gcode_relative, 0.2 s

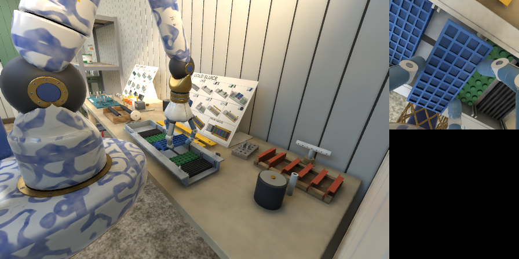R 374 74 71, 0 10 -99, 2 -99 -10, 65, tips 0 -45 147, 33 20 146, -32 20 147. Base. Camera 60 -398 348, 59 71 -38, 78 -63 4

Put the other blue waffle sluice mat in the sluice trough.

G91 G1 X0.0 Y8.9 Z-5.2 A0.4 B0.0 C0.0 S49.9
